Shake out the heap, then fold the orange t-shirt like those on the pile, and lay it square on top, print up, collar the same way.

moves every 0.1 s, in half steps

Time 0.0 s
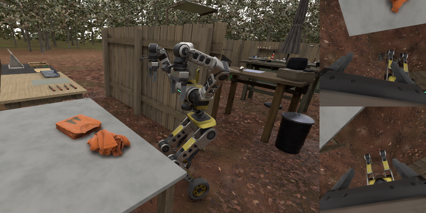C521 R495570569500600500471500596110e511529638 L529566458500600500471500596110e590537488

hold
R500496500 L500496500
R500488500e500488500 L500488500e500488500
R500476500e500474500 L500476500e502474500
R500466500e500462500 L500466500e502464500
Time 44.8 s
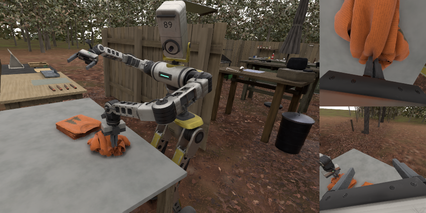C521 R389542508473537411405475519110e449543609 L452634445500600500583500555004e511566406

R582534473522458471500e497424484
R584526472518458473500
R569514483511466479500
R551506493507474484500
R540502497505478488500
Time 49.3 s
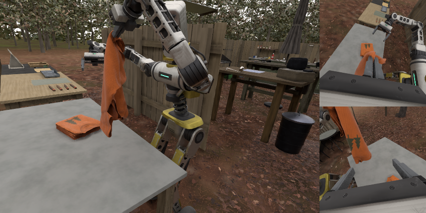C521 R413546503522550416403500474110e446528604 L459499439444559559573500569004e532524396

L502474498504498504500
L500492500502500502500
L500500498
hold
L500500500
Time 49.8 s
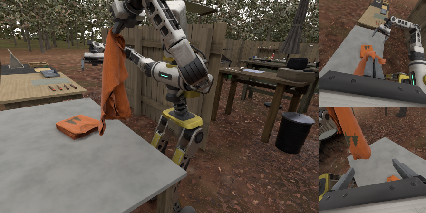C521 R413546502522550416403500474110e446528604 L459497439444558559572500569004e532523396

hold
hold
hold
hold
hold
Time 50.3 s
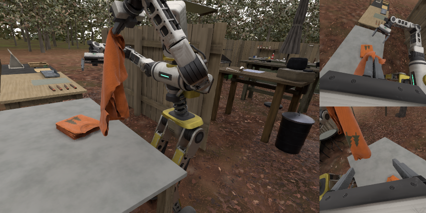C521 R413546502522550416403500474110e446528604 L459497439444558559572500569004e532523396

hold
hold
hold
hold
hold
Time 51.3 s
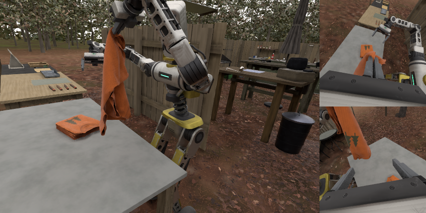C521 R413546502522550416403500474110e446528604 L459497439444558559572500569004e532523396

hold
hold
hold
hold
hold
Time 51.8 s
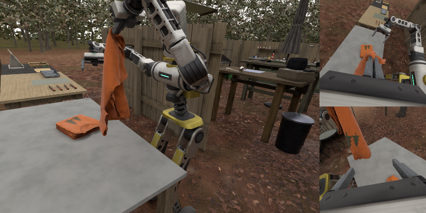C521 R413546502522550416403500474110e446528604 L459497439444558559572500569004e532523396

hold
hold
hold
hold
hold
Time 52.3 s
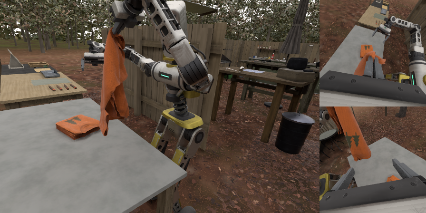C521 R413546502522550416403500474110e446528604 L459497439444558559572500569004e532523396

hold
hold
hold
hold
hold
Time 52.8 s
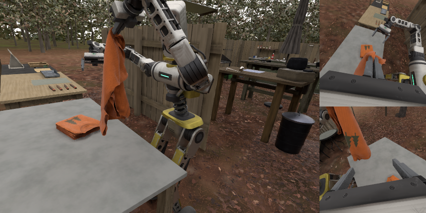C521 R413546502522550416403500474110e446528604 L459497439444558559572500569004e532523396

hold
hold
hold
hold
hold
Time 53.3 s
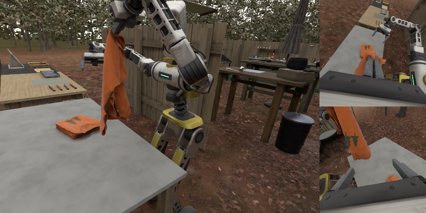C521 R413546502522550416403500474110e446528604 L459497439444558559572500569004e532523396

hold
hold
hold
hold
hold
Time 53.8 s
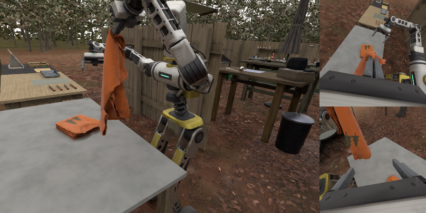C521 R413546502522550416403500474110e446528604 L459497439444558559572500569004e532523396

hold
hold
L494504494500496500500
L489510487500492500500
L483516481500488500500
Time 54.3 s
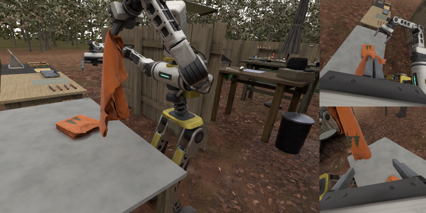C521 R413546503522550416403500474110e446528604 L458498437441558557570500572004e532524396

L478518476500484500500
L476520474500482500500
L476522474500482502500
L476522472500484502500
L478522472500484500500
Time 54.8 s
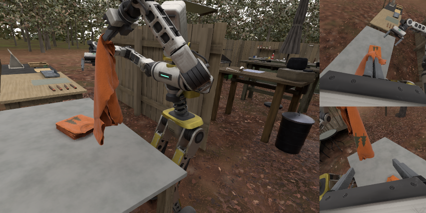C521 R413546502522550416403500474110e446528604 L451504430433557547558500582004e534527394

L476522472500482500500
L476522474500482500500
L478520472500484500500
L478520472500484500500e508504497
L476520472500482500500e508502497
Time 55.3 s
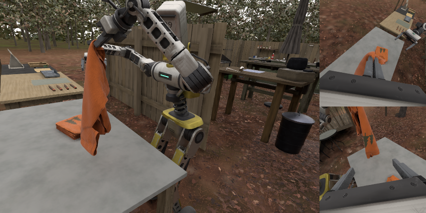C521 R413546502522550416403500474110e446528604 L445510423427558536544500590004e535529393

L478520474500482500500
L478520474500482500500
L478522472500484502500
L478522472500484502500
L478522472500484500500
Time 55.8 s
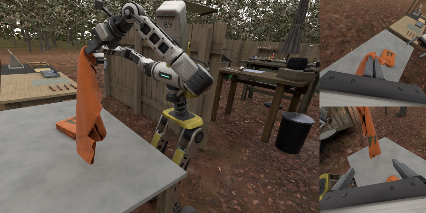C521 R413546502522550416403500474110e446528604 L439516416421557524529500596004e536531392

L481516479500486500500
L487512485500490500500
L494504494500494500500
L498502498
hold
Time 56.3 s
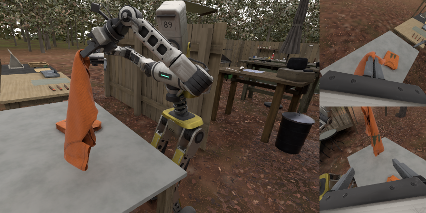C521 R413546503522550416403500474110e446528604 L436518413420557519523500597004e535531392

L500500500
hold
hold
hold
hold
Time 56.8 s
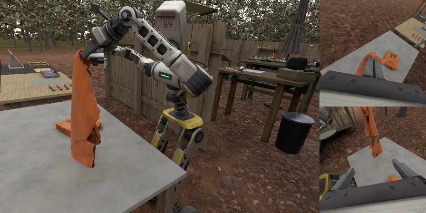C521 R413546502522550416403500474110e446528604 L436518413420557519523500597004e535531392

hold
hold
hold
hold
hold
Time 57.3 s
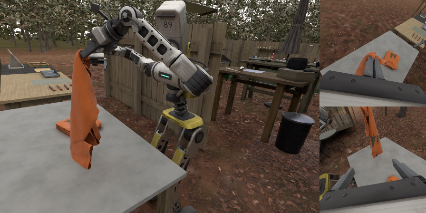C521 R413546502522550416403500474110e446528604 L436518413420557519523500597004e535531392

hold
hold
hold
hold
hold
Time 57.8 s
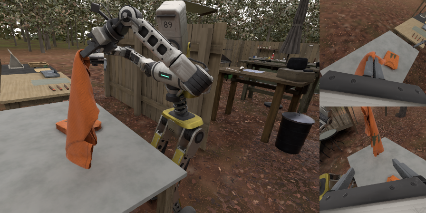C521 R413546502522550416403500474110e446528604 L436518413420557519523500597004e535531392

hold
hold
hold
hold
hold
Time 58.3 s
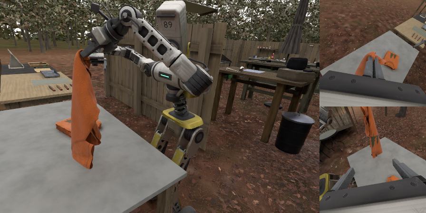C521 R413546502522550416403500474110e446528604 L436518413420557519523500597004e535531392

hold
hold
hold
hold
hold
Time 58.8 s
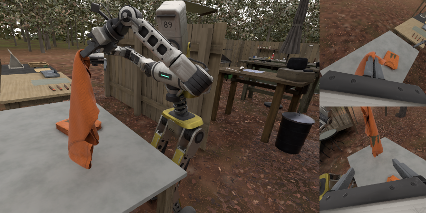C521 R413546502522550416403500474110e446528604 L436518413420557519523500597004e535531392

hold
hold
hold
hold
hold
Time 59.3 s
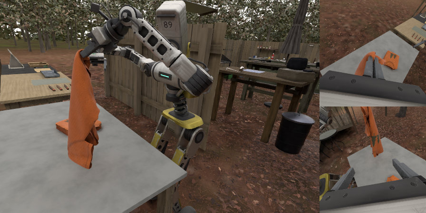C521 R413546502522550416403500474110e446528604 L436518413420557519523500597004e535531392

hold
hold
hold
hold
hold
